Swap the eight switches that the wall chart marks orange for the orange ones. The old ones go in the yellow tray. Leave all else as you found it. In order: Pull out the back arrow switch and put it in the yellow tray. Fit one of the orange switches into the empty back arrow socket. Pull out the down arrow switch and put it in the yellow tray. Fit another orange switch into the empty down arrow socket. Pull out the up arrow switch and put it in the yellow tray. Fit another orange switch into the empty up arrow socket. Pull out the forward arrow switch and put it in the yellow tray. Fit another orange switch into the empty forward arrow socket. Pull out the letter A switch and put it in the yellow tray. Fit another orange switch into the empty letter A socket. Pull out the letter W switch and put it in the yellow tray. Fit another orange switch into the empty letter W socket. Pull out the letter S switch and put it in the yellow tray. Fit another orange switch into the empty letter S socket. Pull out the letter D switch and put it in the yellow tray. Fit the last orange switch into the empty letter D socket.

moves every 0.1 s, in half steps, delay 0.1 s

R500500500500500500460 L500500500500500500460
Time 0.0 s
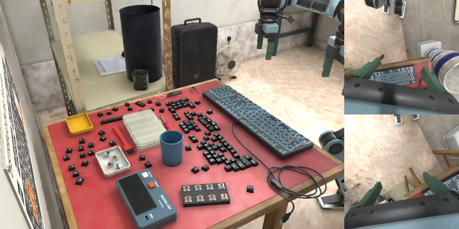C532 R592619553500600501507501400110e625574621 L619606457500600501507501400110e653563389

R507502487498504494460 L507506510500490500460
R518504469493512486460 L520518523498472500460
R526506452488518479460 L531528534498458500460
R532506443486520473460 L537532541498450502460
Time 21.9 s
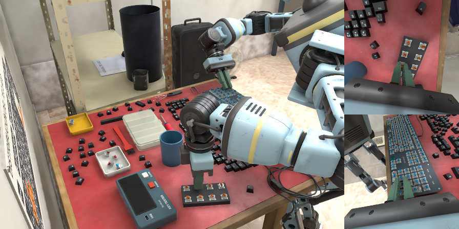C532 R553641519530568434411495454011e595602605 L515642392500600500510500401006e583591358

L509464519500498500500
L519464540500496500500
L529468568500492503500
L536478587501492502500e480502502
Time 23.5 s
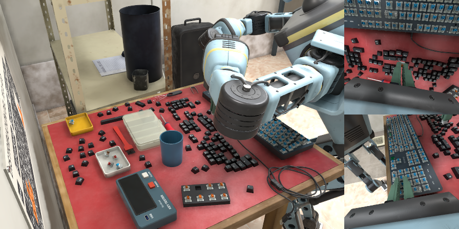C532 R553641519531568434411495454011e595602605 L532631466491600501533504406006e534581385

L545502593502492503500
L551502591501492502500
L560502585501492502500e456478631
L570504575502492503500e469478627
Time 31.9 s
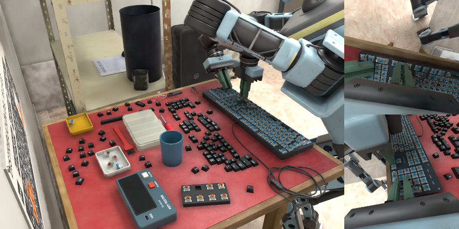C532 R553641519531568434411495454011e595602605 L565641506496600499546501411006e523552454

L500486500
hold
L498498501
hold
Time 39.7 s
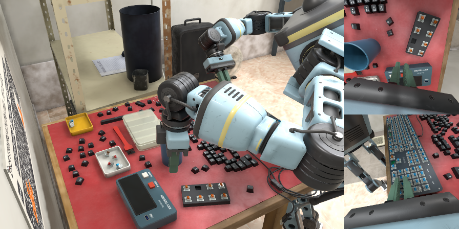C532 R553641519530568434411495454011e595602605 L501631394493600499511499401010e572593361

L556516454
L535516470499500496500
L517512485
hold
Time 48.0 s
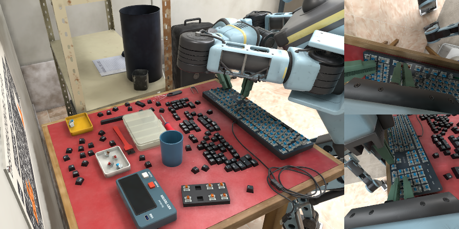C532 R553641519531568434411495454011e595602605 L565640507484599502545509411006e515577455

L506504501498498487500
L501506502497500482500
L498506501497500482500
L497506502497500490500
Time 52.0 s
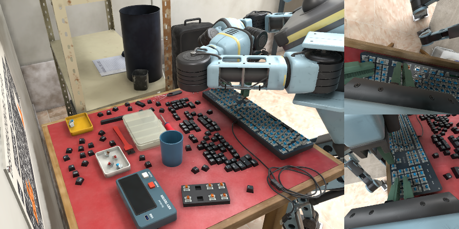C532 R553641520531568434411495454010e595602605 L565640506496600499546501411006e514589451

L490498503506502522500
L494502502505502516500
L497504500
L502504499
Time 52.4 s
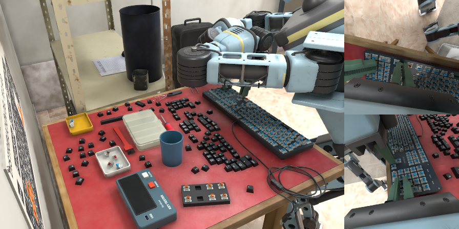C532 R553641520531568434411495454010e595602605 L564640507486599502545508411006e515587454

L505504496
L506504495499500498500
L506504495498500494500
L502502499498498487500
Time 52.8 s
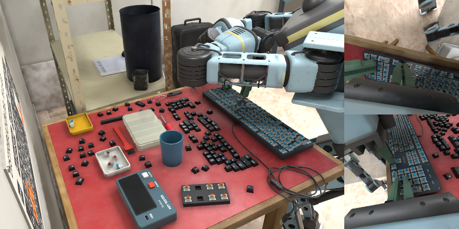C532 R553641520531568434411495454010e595602605 L565640506485599502545508411006e515588455

L497502500495498484500
L498504501498500487500
L501504504499500491500
hold
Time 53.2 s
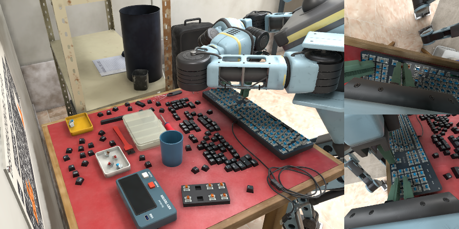C532 R553641520531568434411495454010e595602605 L565640506494600500546503411006e514589451

hold
hold
L500498503
L501494502501500502500
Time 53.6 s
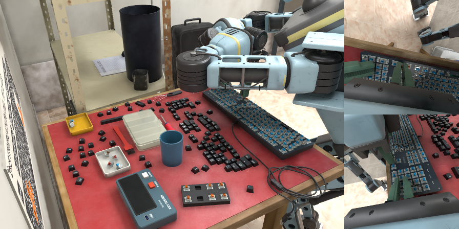C532 R553641520531568434411495454010e595602605 L565640506496600499546501411006e514590451

L500492503504502512500
L500492503505502521500
L501496502505502516500
hold
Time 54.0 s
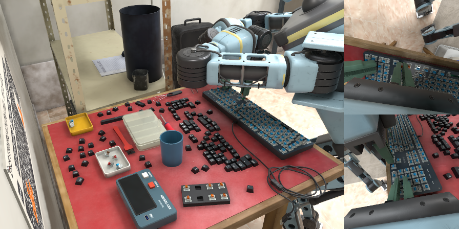C532 R553641520531568434411495454010e595602605 L565639507487599501545507411006e515587454

hold
hold
hold
L499502498492498496500
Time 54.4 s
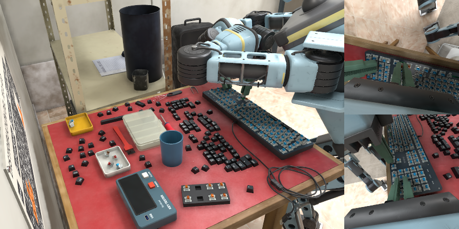C532 R553641520531568434411495454010e595602605 L565639507485599502545509411006e515587455

L499504498484496492500
L499504498481496491500e502494513
L500502497483498493500e502482513
L500500497489498495500
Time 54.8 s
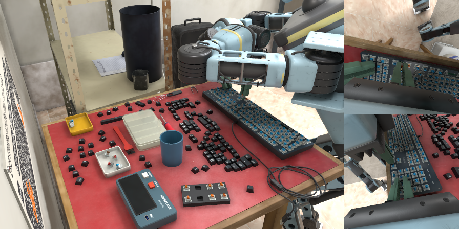C532 R553641520531568434411495454010e595602605 L565640506490599491547497412006e515587457

L500500500
hold
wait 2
L499504498
L500506497500502500500
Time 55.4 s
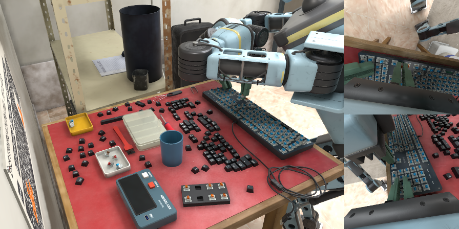C532 R553641520531568434411495454010e595602605 L565640506492599488547493412006e516585458

L502506499
L500506500
L500506503
L501504504502500499500
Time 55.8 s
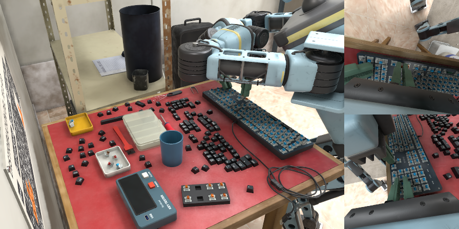C532 R553641520531568434411495454010e595602605 L565640506492599488547493412006e516586458

L502504506503500498500
L499502498500500500500
R500500500
L500500500
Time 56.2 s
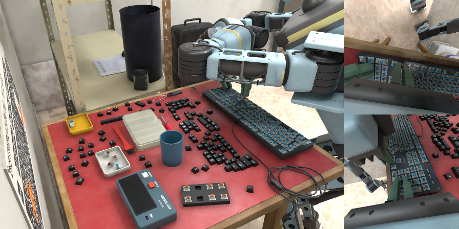C532 R553641520531568434411495454010e595602605 L565640506492599488547493412006e516586458

hold
hold
L500502500
hold
L501502502
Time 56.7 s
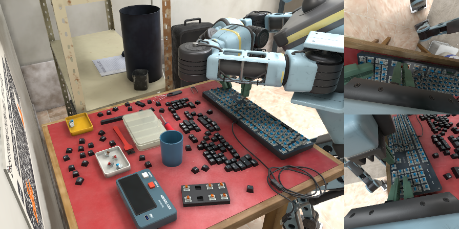C532 R553641520530568434411495454010e595602606 L565640506492599488547493412006e516586458

L501502504
hold
L501502504
L501502502
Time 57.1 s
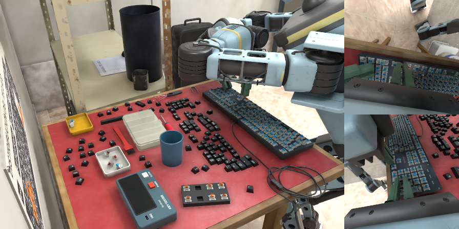C532 R553641520530568434411495454010e595602606 L565641507492599488547493412006e516586459

hold
L501500502502500499500
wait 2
L501500502506500498500
L501502502511500495500
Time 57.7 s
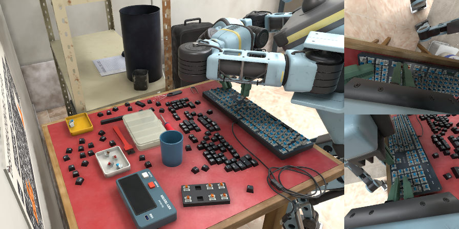C532 R553641520530568434411495454010e595602606 L565641507492599488547493412006e516586459

L501502502512500493500
L501502502512502493500
L503502500512502496500
L503502500508500497500
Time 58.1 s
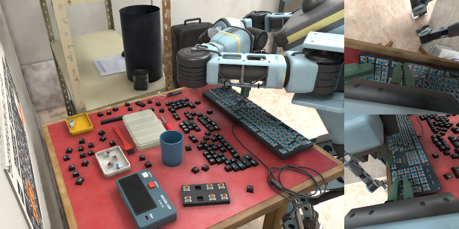C532 R553641520531568434411495454010e595602606 L565641506495600497546499411006e515588453

L501500502505500496500
hold
hold
L501502502500500500500
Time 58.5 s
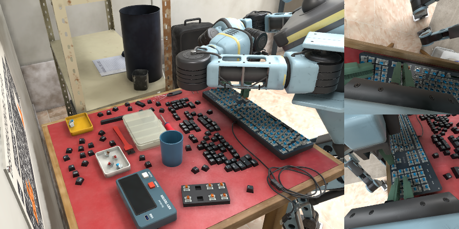C532 R553641520531568434411495454010e595602606 L565641506496600500546501411006e514589451

L500506500
L500508500500500500500
L500512500
L500514500
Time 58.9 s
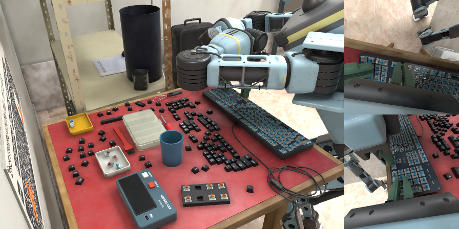C532 R553640520530569434411495454010e595602606 L565642506496600499546501411006e514589451

L500512500
L500504500
L500498500
L501496502
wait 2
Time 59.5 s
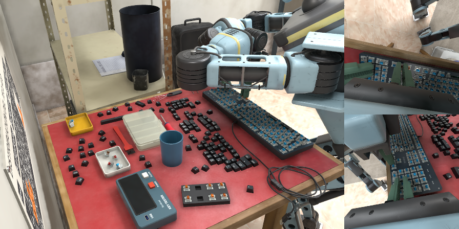C532 R553640520531568434411495454010e595602606 L565641506496600499546501411006e514589451

L500500500
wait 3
L500500500500500500510
L500500500500500500504
L500496500
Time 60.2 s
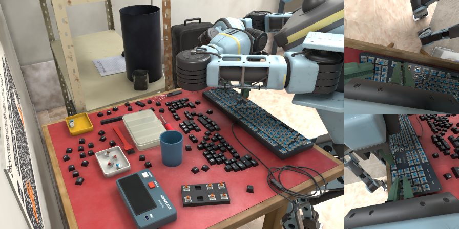C532 R553640520531568434411495454010e595602606 L565641506496600499546501411012e514589451

L500490500
L499486498
L488488494
L480492490
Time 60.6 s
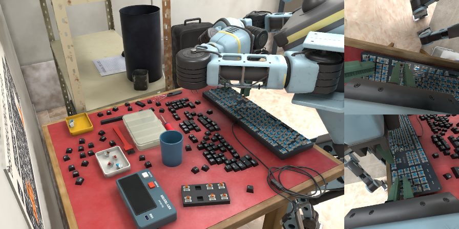C532 R553640520530568434411495454010e595602606 L565639506496600499546501411010e514588451

L478498486
L482502489
L488504494
hold
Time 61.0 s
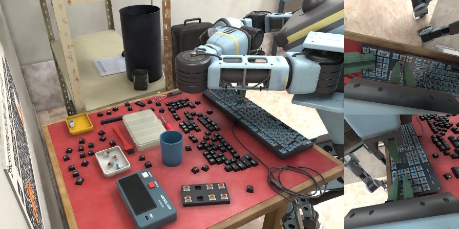C532 R553640520531568434411495454010e595602606 L561639504496600499546501411010e514587445

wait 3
R500504500
R500508500
R500514500
R498516501
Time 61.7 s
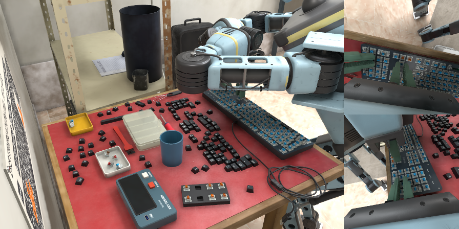C532 R553641520530568434411495454010e595602606 L560639504496600499546501411010e514587445

R498516501
R498518501
hold
hold
R500520500 L497504502
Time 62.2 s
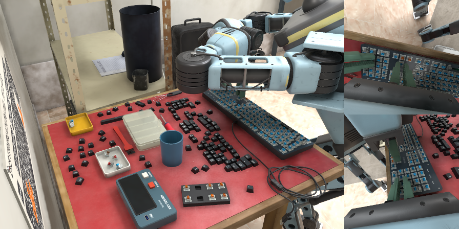C532 R553641520531568433411495454011e595603605 L561639504496600499546501411010e514587445

L495508504
L496510501
L497510500
hold
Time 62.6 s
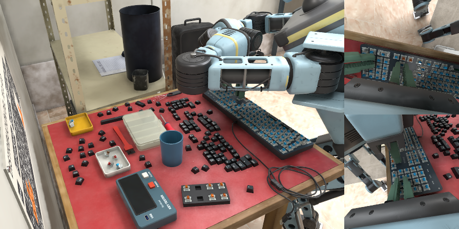C532 R553641520531567433411495454011e595603605 L560640504496600499546501411010e514588444

L498504501
L498502501500500500490
hold
hold
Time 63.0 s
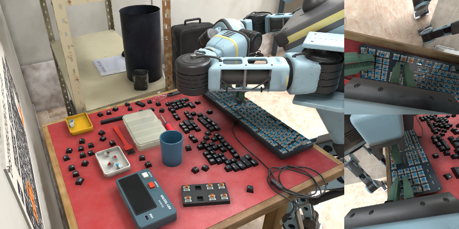C532 R553641520531567433411495454011e595603605 L560641504496600499546501411010e514589444

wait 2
L498498501
L498496501
L498492501
L498488501
L500482500
